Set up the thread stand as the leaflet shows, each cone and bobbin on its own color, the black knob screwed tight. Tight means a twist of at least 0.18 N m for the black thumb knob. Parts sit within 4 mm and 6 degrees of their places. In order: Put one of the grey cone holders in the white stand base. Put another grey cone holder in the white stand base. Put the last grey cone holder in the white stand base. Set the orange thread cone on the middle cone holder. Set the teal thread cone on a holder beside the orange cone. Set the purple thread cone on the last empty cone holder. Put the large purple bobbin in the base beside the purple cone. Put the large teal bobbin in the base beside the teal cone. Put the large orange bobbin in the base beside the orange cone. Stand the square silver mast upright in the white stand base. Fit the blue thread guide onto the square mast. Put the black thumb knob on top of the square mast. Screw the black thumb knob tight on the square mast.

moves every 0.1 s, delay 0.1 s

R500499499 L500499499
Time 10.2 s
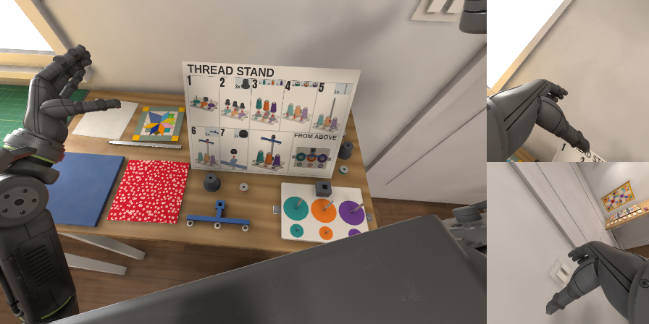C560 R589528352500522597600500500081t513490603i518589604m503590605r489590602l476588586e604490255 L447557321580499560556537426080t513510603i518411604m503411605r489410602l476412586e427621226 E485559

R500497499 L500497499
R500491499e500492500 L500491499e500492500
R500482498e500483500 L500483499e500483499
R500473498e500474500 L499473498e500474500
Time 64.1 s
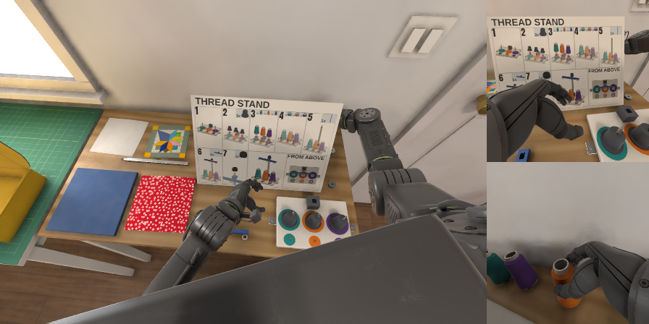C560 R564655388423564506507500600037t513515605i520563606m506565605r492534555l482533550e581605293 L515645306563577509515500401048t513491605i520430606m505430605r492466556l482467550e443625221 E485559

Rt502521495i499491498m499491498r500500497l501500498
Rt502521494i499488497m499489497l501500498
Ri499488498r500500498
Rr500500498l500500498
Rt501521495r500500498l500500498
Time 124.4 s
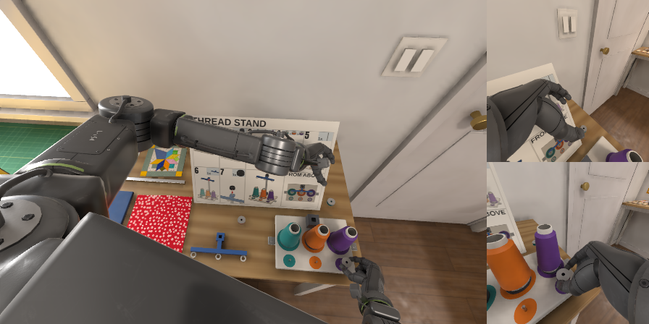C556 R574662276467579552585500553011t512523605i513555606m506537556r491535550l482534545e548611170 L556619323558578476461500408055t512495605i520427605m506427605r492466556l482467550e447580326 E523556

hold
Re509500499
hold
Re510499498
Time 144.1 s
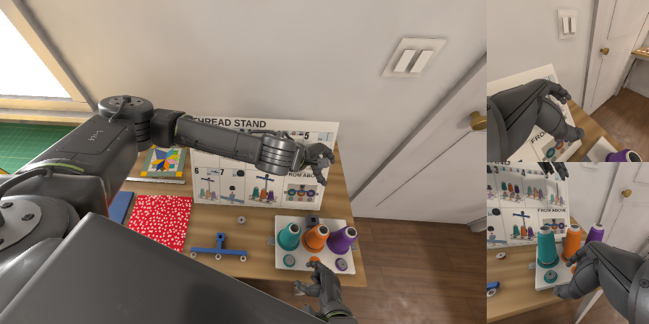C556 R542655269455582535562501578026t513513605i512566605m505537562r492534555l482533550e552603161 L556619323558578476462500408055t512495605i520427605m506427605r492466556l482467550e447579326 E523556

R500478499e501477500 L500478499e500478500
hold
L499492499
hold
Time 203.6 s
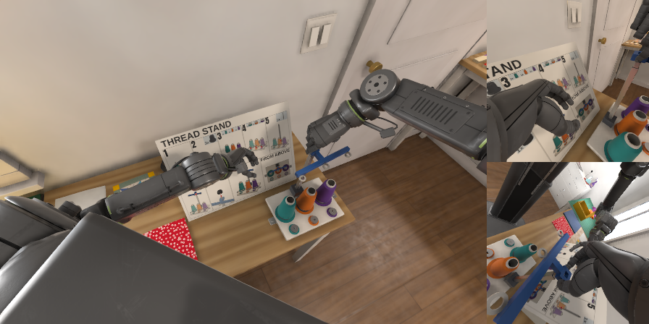C557 R551618339489596524413502451011t513524604i513555605m505538553r492536546l482535542e600557276 L511636335561579497495500400027t513481604i520441605m505441605r492466556l482467550e415609279 E523556

R501503497e502501498
R501504498
R501505498
R500505499
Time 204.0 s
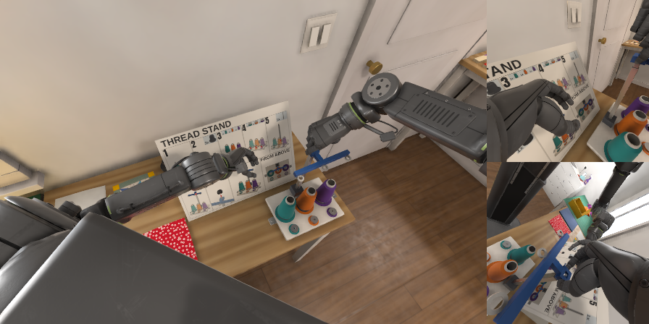C557 R551619339488597522410499456011t513524604i513555605m505538553r492536546l482535542e601558275 L511636335561579497495500400027t513481604i520441605m505441605r492466556l482467550e415609279 E523556

R500506499
R500506499
R500506498
R500504498
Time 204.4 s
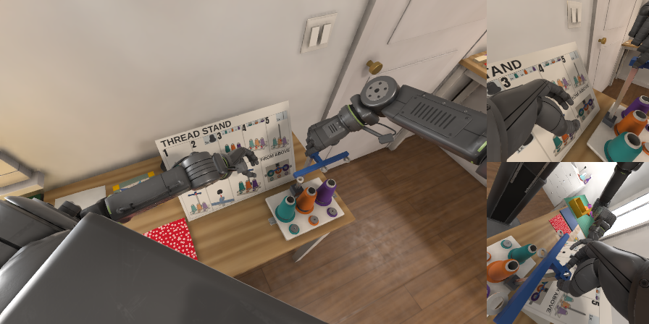C557 R551621339488597522410499456011t513524604i513555605m505538553r492536546l482535542e601559275 L511636335561579497495500400027t513481604i520441605m505441605r492466556l482467550e415609279 E523556

hold
hold
R500500499t500512497
hold
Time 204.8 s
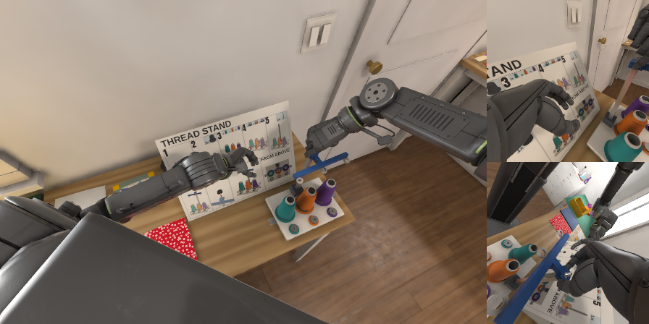C557 R551622339488597522410499456011t513524604i513555605m505538553r492536546l482535542e601559275 L511636335561579497495500400027t513481604i520441605m505441605r492466556l482467550e415609279 E523556

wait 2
Rt500506498i501493498
Rt501500500i500499500
Rt500499500i500501500
Rt500499500i500502500
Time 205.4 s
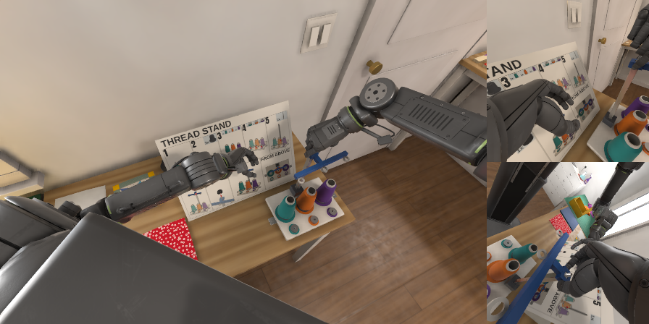C557 R551622339488597522410499456013t512522604i512556605m505538553r492536546l482535542e601559275 L511636335561579497495500400027t513481604i520441605m505441605r492466556l482467550e415609279 E523556

Rt500498500i500502500
Rt500497500i500503500
Rt501493500i500507500m500499503r500498502l500498502
Rm500498506r500498505l500498504
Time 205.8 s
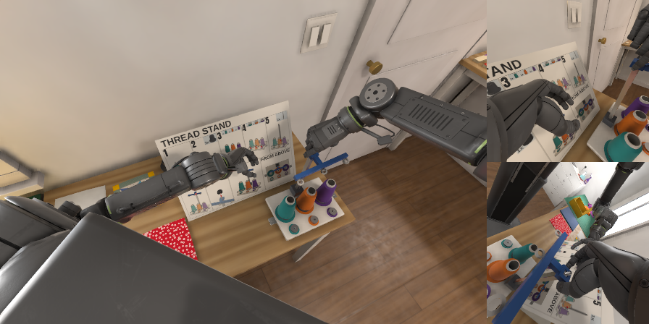C557 R551622339488597522410499456016t512520604i512559605m505538553r492536546l482535542e601559275 L511636335561579497495500400027t513481604i520441605m505441605r492466556l482467550e415609279 E523556

Rm500498506r500499504
Rt500497500i500502500m500499506r500501504l501500505
Rm500500504r500500504l501500504
Rr500499504
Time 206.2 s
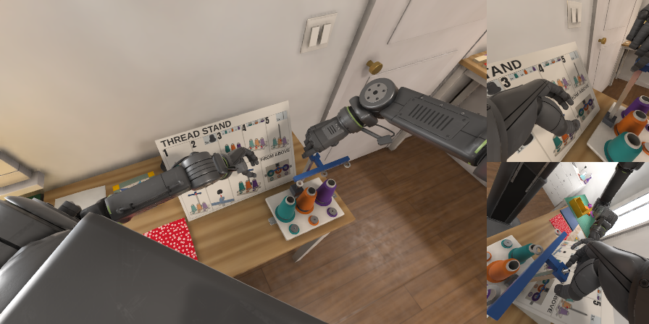C557 R551622339488597522410499456024t512514604i512564605m505536561r492535552l482533548e601559275 L511636335561579497495500400027t513481604i520441605m505441605r492466556l482467550e415609279 E523556

hold
Rl500500501
Rm500500501r500500501
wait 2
Le496493511
L501499499e490482525
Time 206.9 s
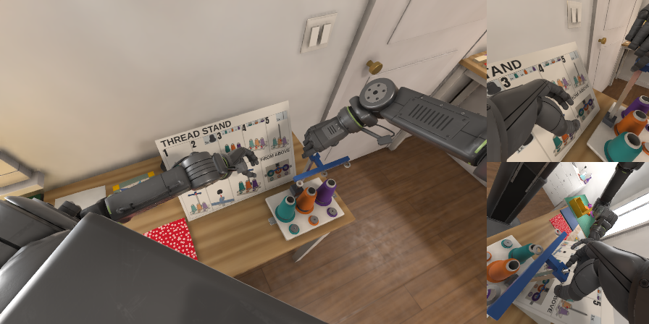C557 R551622339488597522410499456025t512513604i512564605m505536563r492534555l482533550e601559275 L511636335561579497495500400027t513481604i520441605m505441605r492466556l482467550e415609279 E523556

Le486470537
L500499499e485463543
Le488460543
Le491460541
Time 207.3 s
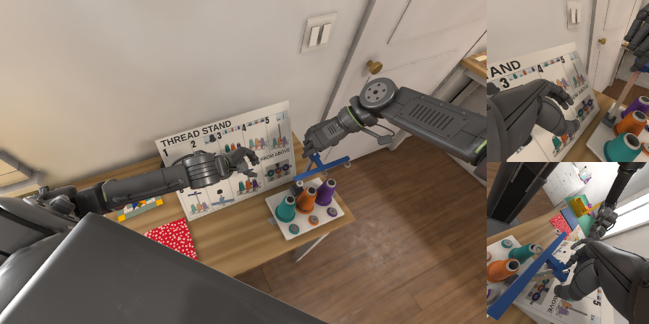C557 R551622339488597522410499456025t512513604i512564605m505536563r492534555l482533550e601559275 L512636335561579497495500400027t513481604i520441605m505441605r492466556l482467550e412603287 E523556

Le495461538
Le498463535
L498500499e501465532
Le502475523
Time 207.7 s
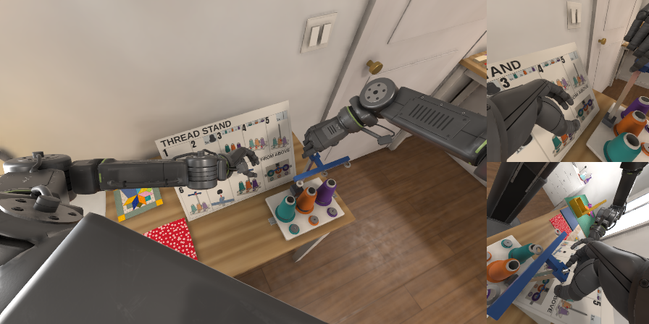C557 R551622339488597522410499456025t512513604i512564605m505536563r492534555l482533550e601559275 L512636335561579497495500400027t513481604i520441605m505441605r492466556l482467550e410588301 E523556

hold
hold
hold
hold
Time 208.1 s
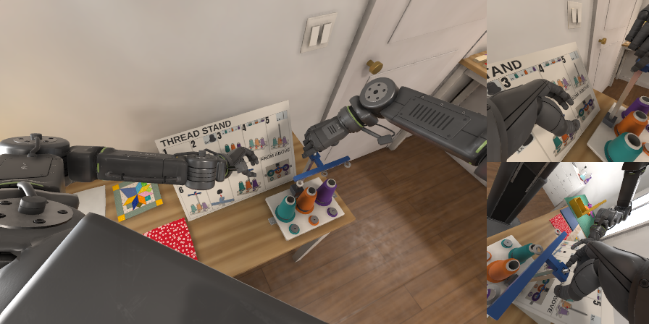C557 R551621339488597522410499456025t512513604i512564605m505536563r492534555l482533550e601559275 L511636335561579497495500400027t513481604i520441605m505441605r492466556l482467550e410584305 E523556

hold
R502488496500502500500 L496488506502504502500t500503500i500497500m500497500
R503476493499503501500 L491477514504509504500t500507500i500493500m500493500
R505468488498508503500e517483489 L485463524506515506500
R505468485496512506500 L481455530507519508500
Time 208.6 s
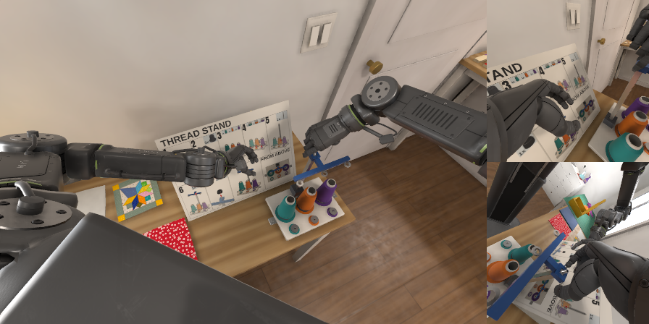C557 R551619338488597522410499457025t512513604i512564605m505536563r492534555l482533550e602558274 L510634337560580496492501400032t513483604i520438605m505438605r492466556l482467550e409582305 E523556

R505475482494516508500 L477450534508522508500
R505483481492520510500 L475450536509523509500
R505490480491522511500 L473452536510523509500
R504494480491523512500 L471455536510523509500
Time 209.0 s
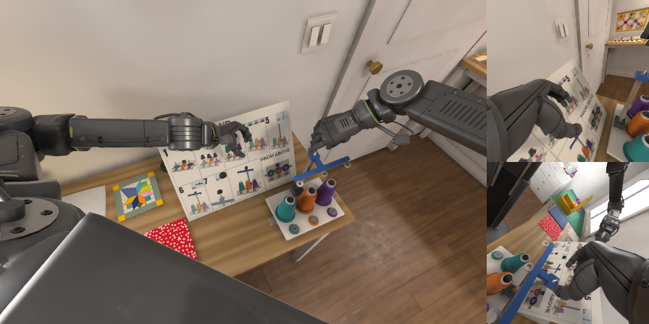C557 R553611333484597519404489474025t512513604i512564605m505536563r492534555l482533550e611554266 L503619348549586490468507406041t513487604i520434605m505434605r492466556l482467550e403565307 E523556

R504496480491523512500e522502473 L469459534510523510500
R504497480491523512500 L467464532510524510500
R504498481491523512500 L466471530509524510500
R504498480491523512500 L463478528509524510500
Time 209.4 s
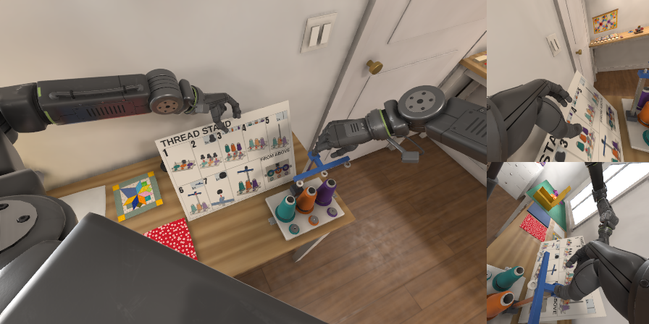C557 R553609328476596515403476500025t512513604i512564605m505536563r492534555l482533550e618555258 L492607359537592488445512417041t513488604i520434605m505434605r492466556l482467550e399557305 E523556

R503498480490523512500 L459488525509524510500
R503498480491523511500 L455498521510523511500
R503498480491524511500 L450514516510522511500
R502498480491524511500 L447529511510521511500
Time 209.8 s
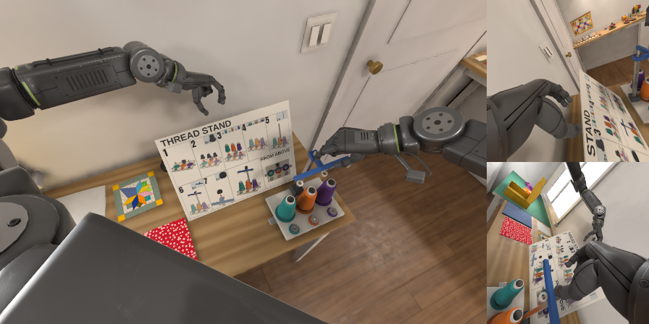C557 R554609323469594512408467522025t512513604i512564605m505536563r492534555l482533550e622556251 L481604366526596489428512432041t513488604i520434605m505434605r492466556l482467550e399555305 E523556

R502498480491524511500e512498472 L447543505509518511500
R501499480491523511500e511495473 L449553500507514510500
R502504481491524511500 L452559496506511509500
R502510482491524510500 L454563494506509508500
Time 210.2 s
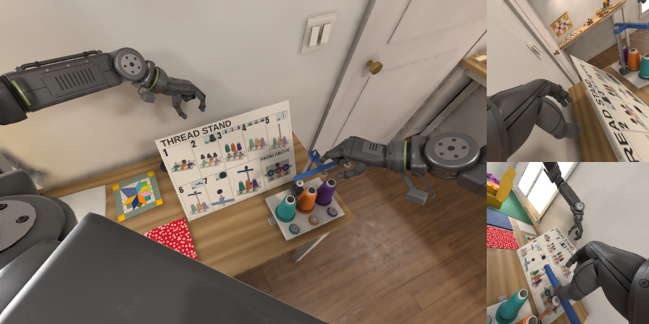C557 R555609316461591512423460550025t512513604i512564605m505536563r492534555l482533550e627555240 L463617369512599495414508449041t513488604i520434605m505434605r492466556l482467550e396557302 E523556

R503515483491524510500 L456564494505507508500
R504518484491524510500 L457565495505505507500
R505520484491524509500 L460566497505503507500e506517503
R505521484491524509500 L462567499504501507500e510521506
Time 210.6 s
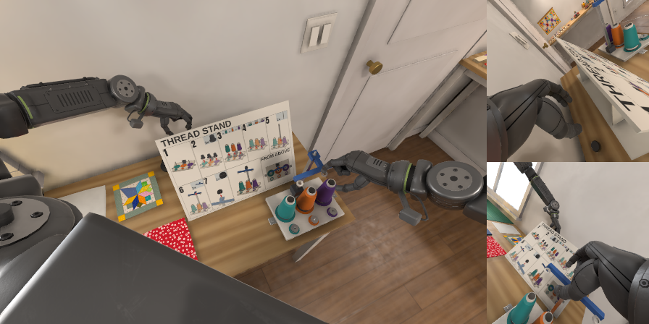C556 R555612312455588514440459569025t512513604i512564605m505536563r492534555l482533550e628555235 L452634368506600499411504456041t513488604i520434605m505434605r492466556l482467550e396560301 E523556

R505521484491524509500 L469564503503496506500e514525509
R505522484491524509500 L477559508502491505500e517528510
R505522484491525509500 L491548514501485503500
R505522483491525509500 L503537519500480501500
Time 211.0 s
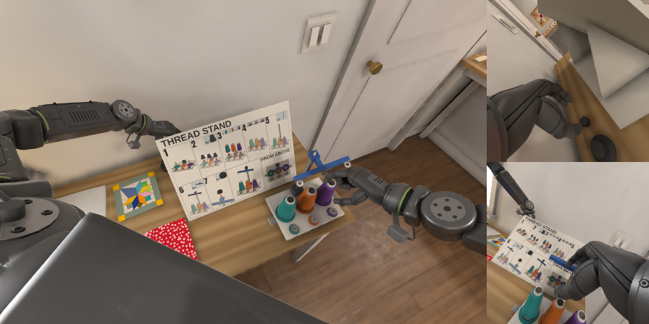C556 R556619308451585518464462585025t512513604i512564605m505536563r492534555l482533550e629555231 L441654369500600502411501454041t513488604i520434605m505434605r492466556l482467550e400567303 E523556

R505522483491525509500 L512528522499477500500
R505523483491524509500 L516522521499478499500
R505523483491524509500 L514515516500483499500
R505523484492524509500 L510509510500489499500
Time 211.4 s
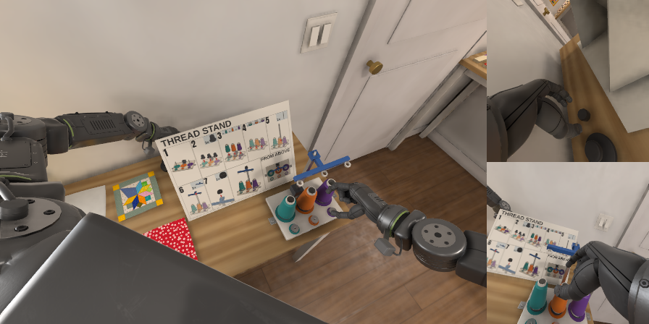C557 R558625304448582523491468594025t512513604i512564605m505536563r492534555l482533550e630558229 L442665375499600500423500436041t513488604i520434605m505434605r492466556l482467550e406574307 E523556

R505523484492524509500 L506504506
R505523484492525509500 L503501502500497500500
R504523483491525509500
R504523483491525509500
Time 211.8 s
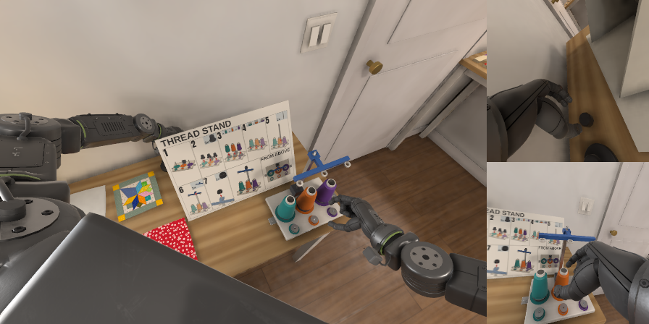C557 R559632300447580529518477596025t512513604i512564605m505536563r492534555l482533550e629563227 L445667378500600500429500429041t513488604i520434605m505434605r492466556l482467550e409576309 E523556

R504523484491524509500
R505523484491524510500
R505523484491524510500
R504522484492523509500
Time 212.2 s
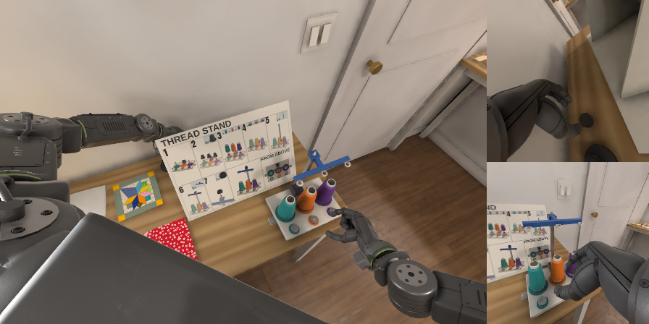C556 R561640295447577536547491588025t512513604i512564605m505536563r492534555l482533550e627571226 L445667378500600500430500429041t513488604i520434605m505434605r492466556l482467550e409576309 E523556

R503516488494517506500
hold
hold
R500501498
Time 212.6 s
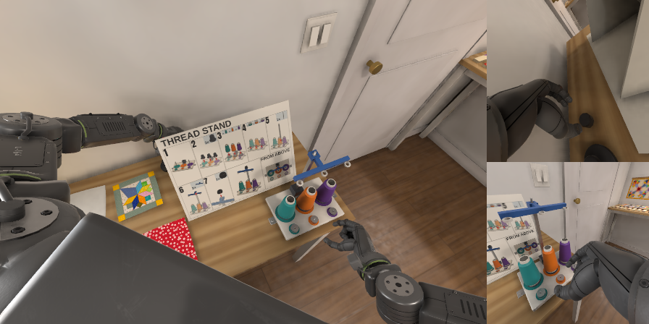C556 R561645292449576540561499579025t512513604i512564605m505536563r492534555l482533550e626574226 L445667378500600500430500429041t513488604i520434605m505434605r492466556l482467550e409576309 E523556

hold
hold
L500512500
L500524500
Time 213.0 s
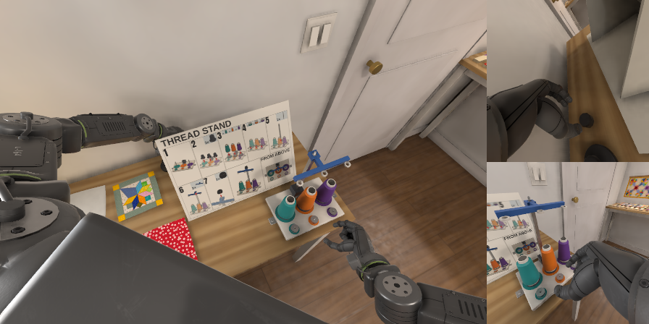C556 R561645292449576540562500578025t512513604i512564605m505536563r492534555l482533550e626574226 L445668378500600500430500429041t513488604i520434605m505434605r492466556l482467550e410576309 E523556

L500533500500499500500
L499534499t500499500
L499529499i500501500m500501499
L500522498m500501499
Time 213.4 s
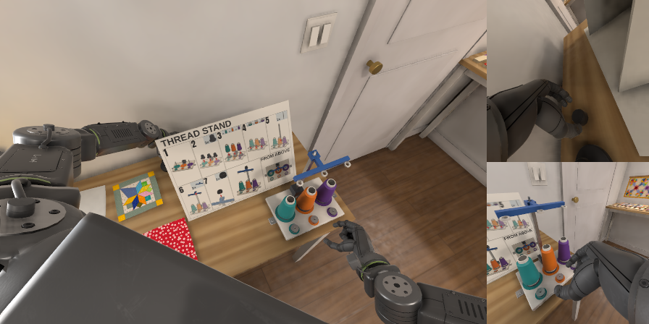C557 R561645292449576540562500578025t512513604i512564605m505536563r492534555l482533550e626574226 L445677379500600500430500429041t513487604i520434605m505434605r492466556l482467550e414583309 E523556

L500513498m500501500
hold
hold
Lt500498500i500502500m500502500
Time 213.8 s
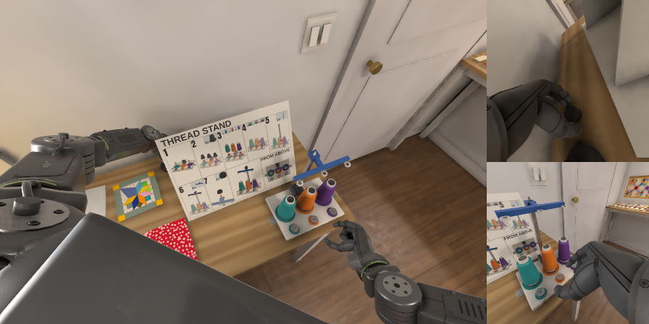C556 R561645292449576540562500578025t512513604i512564605m505536563r492534555l482533550e626574226 L445681379500600500430500428039t513487604i520435605m505435605r492466556l482467550e418588309 E523556

Lt500495500i500505500m500505500
hold
Lt500496500i500504500m500505500
Lt500497500i500504500m500505500
Lt500497500i500504500m500505500
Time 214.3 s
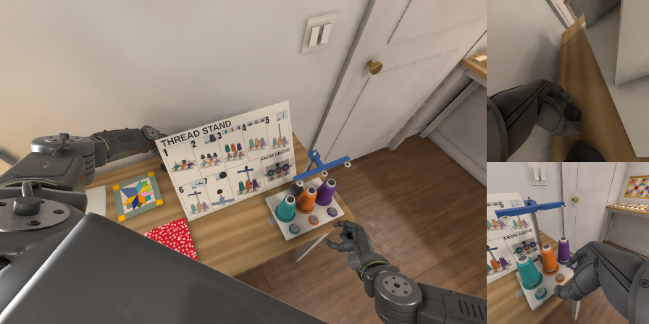C556 R561645292449576540562500578025t512513604i512564605m505536563r492534555l482533550e626574226 L445681379500600500430500428029t513482604i520440605m505440605r492466556l482467550e418589309 E523556

Lt500497500i500504500m500505500
Lt500501500i500504500m500500499
Lt500499500i500499500m500501500
Lt500493499i500502500m500503499r500500499
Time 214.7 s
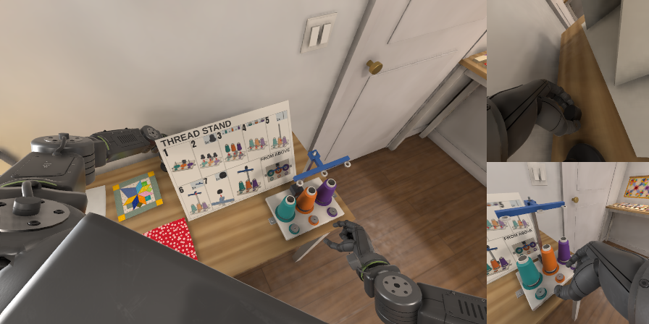C556 R561645292449576540562500578025t512513604i512564605m505536563r492534555l482533550e626574226 L445681379500600500430500428026t513482604i520443605m505443605r492466556l482467550e418588309 E523556

Lt501486497i499504499m500506498r500500497l500500498
Lt501484496i499507498m500508497
hold
Li499508498m500509497r500500498l501500498
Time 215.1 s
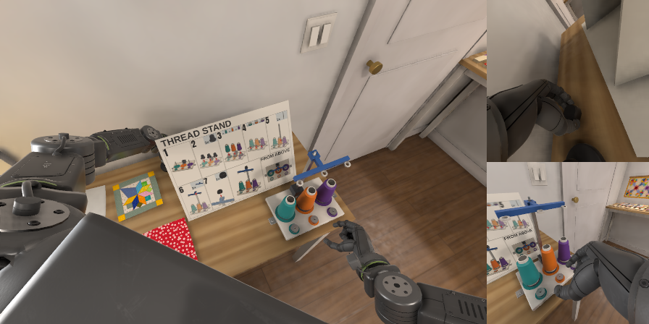C556 R561645292449576540562500578025t512513604i512564605m505536563r492534555l482533550e626574226 L445681379500600500430500428024t513480604i520443605m505444605r492466553l482467548e418588309 E523556

Lr500500498
Lr500500498l501500498
Lt501488497i499506498m499507498r500500498l500500498
Lt500490498i499505499m499505499r500500498
